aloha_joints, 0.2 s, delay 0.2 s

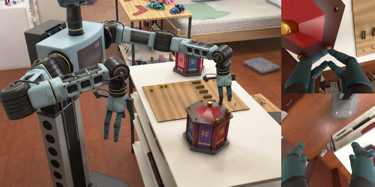R joints 121 72 -106 122 105 -97 -40, 383 -277 314, 0 0 -100, 0 100 0, 112, tips 19 -66 131, 19 66 131, -19 66 131, -19 -66 131. L joints 80 19 -69 42 -115 87 126, 665 227 204, 17 5 -98, -27 96 0, 0, tips 18 8 131, 19 -7 131, -19 -6 131, -19 6 131. Torso joints 732. Base. Camera 814 -1063 979, -35 78 -51, 92 40 -1
[1.400, 0.326, -1.205, 0.725, -2.013, 1.511, 2.198, 0.00, 0.018, 0.008, 0.131, 0.019, -0.007, 0.131, -0.019, -0.006, 0.131, -0.019, 0.006, 0.131, 2.110, 1.256, -1.842, 2.133, 1.839, -1.690, -0.701, 1.00, 0.019, -0.066, 0.131, 0.019, 0.066, 0.131, -0.019, 0.066, 0.131, -0.019, -0.066, 0.131, 0.732, 0.000, 0.000, 0.000]

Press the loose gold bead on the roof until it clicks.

[1.418, 0.346, -1.201, 0.758, -2.008, 1.539, 2.207, 0.00, 0.018, 0.007, 0.130, 0.019, -0.004, 0.129, -0.019, -0.003, 0.129, -0.019, 0.003, 0.129, 2.111, 1.252, -1.840, 2.128, 1.842, -1.693, -0.701, 1.00, 0.019, -0.066, 0.131, 0.019, 0.066, 0.131, -0.019, 0.066, 0.131, -0.019, -0.066, 0.131, 0.731, 0.000, 0.000, 0.000]
